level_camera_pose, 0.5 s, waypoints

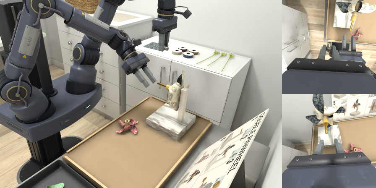R 49 422 805, 62 62 -49, -64 4 -77, 36. L 103 306 897, 0 100 0, -61 0 -79, 19. Base. Camera 600, 2 51 86, 100 -3 0
R512605451562562451436504423036 L526576474500600500439500421019 B500500500

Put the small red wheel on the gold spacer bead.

R504615437526595481426507433036 L526576474501600500439500421000
